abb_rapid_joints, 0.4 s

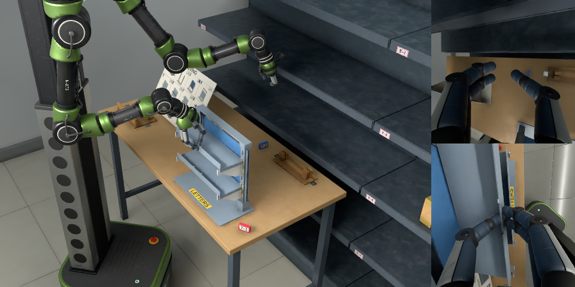R joints -24 -17 123 7 -55 154, 440 -75 276, 28 -6 -96, -70 -69 -17, 0, tips 0 -8 144, 12 6 146, -12 7 146. L joints 9 27 84 4 -87 113, 664 378 346, 2 55 -83, 63 -65 -42, 25, tips 0 22 146, 12 -20 146, -12 -20 146. Torso joints 797. Base. Camera 832 -1674 1421, -16 81 -57, 98 19 0
T_ROB_R: MoveAbsJ [-24.1,-16.6,123.0,6.7,-55.5,154.2], vmax, fine, tool0;
T_ROB_R: g_MoveTo 0.0;
T_ROB_R: Set_thumb [0.0,-8.1,144.3];
T_ROB_R: Set_index [11.5,5.5,145.9];
T_ROB_R: Set_middle [-11.5,6.8,145.8];
T_ROB_L: MoveAbsJ [8.6,27.3,84.2,3.5,-86.7,113.1], vmax, fine, tool0;
T_ROB_L: g_MoveTo 24.6;
T_ROB_L: Set_thumb [0.0,21.6,145.5];
T_ROB_L: Set_index [11.5,-20.1,146.4];
T_ROB_L: Set_middle [-11.5,-20.1,146.5];
Set_torso [796.7];
Set_base [0.0,0.0,0.0];

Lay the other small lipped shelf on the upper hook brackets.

T_ROB_R: MoveAbsJ [-23.4,-18.0,122.1,8.5,-51.3,153.0], vmax, fine, tool0;
T_ROB_R: Set_thumb [0.0,17.2,128.6];
T_ROB_R: Set_index [11.5,-15.5,134.3];
T_ROB_R: Set_middle [-11.5,-13.6,135.0];
T_ROB_L: MoveAbsJ [8.6,27.3,84.0,3.5,-86.6,113.1], vmax, fine, tool0;
T_ROB_L: g_MoveTo 24.7;
T_ROB_L: Set_index [11.5,-21.1,146.3];
T_ROB_L: Set_middle [-11.5,-20.2,146.4];
